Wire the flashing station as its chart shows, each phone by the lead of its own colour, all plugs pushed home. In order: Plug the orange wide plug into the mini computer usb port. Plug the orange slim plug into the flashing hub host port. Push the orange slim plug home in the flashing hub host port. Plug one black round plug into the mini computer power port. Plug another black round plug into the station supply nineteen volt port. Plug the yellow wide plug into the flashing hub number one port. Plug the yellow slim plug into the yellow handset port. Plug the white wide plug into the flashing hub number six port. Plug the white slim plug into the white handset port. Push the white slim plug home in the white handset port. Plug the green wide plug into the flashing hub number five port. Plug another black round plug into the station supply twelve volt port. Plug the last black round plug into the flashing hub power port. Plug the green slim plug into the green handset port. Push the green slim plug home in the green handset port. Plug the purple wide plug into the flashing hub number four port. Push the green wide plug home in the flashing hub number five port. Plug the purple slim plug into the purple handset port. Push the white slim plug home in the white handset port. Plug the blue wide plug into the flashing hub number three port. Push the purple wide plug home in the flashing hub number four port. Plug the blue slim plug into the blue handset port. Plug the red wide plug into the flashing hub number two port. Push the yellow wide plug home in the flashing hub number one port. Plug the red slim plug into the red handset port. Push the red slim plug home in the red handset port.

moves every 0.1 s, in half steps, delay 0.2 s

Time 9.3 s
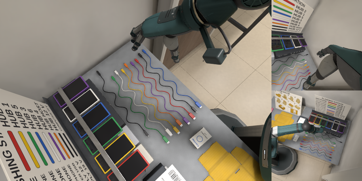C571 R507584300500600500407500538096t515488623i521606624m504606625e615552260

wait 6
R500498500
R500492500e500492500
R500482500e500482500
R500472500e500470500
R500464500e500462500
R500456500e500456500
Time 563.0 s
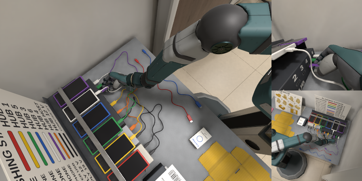C571 R451670305429555455442490581004t515534624i516560625m506545562e541566302

Rt501509498i502490497
Rt500507499i501492498
Rt501508498i502490497
Rt501510497i502488496
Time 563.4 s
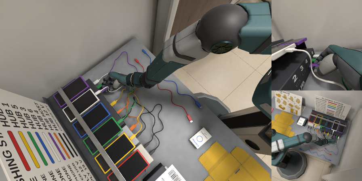C571 R450670305429555455442491581004t515534624i516561625m506545562e541566302

Rt501513496i502486496
Rt502514495i502484494
R499500498t502517494i503482493
R499502498
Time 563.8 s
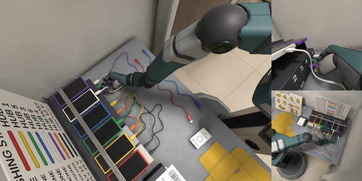C571 R450670305429555455442491581003t515534624i516560625m506545562e541566302

R498502496
R497502495
R497502495
hold
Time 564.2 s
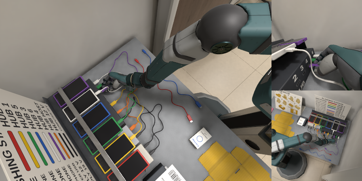C571 R450670305429555455441491581003t515535624i516560625m506545562e541566302

hold
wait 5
R497502495
R494502494500498500500
R493502492
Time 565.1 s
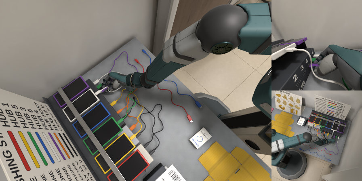C571 R450670305429555455441491581003t514535624i516560625m506545562e541567302

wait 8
R493502492
hold
R492502490
hold
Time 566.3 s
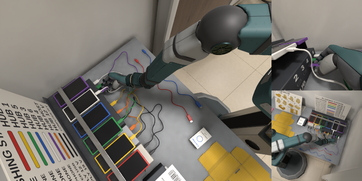C571 R450670304430555455441491580002t513536623i516561625m506545562e541567301

hold
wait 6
R492504490
hold
R490502490
